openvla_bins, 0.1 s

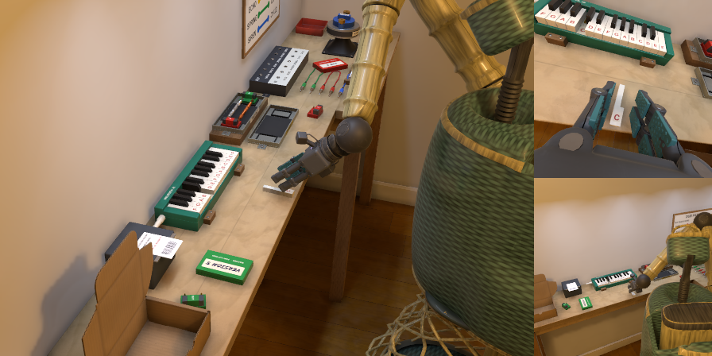R 47 -3 1699, -69 42 59, 37 -50 79, 36. Camera 973, 3 -84 -54

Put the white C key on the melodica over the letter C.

127 131 130 128 128 128 73
